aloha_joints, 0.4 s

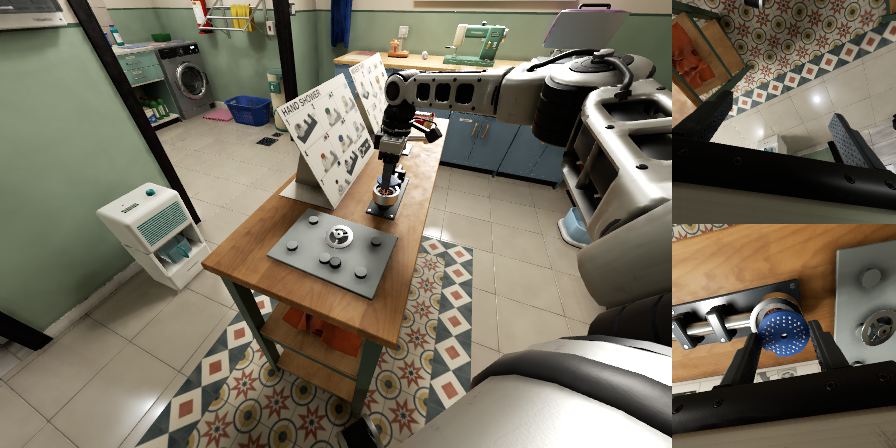R joints 103 50 -115 63 105 -81 -31, 536 -406 114, -1 1 -100, -66 75 1, 55. L joints -9 122 29 121 126 -87 41, 323 292 277, 0 0 -100, 0 100 0, 110. Torso joints 375. Base. Head -27 43. Camera 114 -38 453, 65 -33 -68, -45 -89 0
[-0.163, 2.132, 0.499, 2.117, 2.192, -1.517, 0.718, 1.00, 1.790, 0.870, -2.001, 1.097, 1.826, -1.411, -0.547, 0.50, 0.375, 0.000, 0.000, 0.000, -0.471, 0.749]

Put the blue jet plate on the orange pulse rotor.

[-0.165, 2.132, 0.499, 2.116, 2.192, -1.516, 0.718, 1.00, 1.773, 0.849, -1.992, 1.039, 1.831, -1.411, -0.618, 0.43, 0.375, 0.000, 0.000, 0.000, -0.471, 0.749]
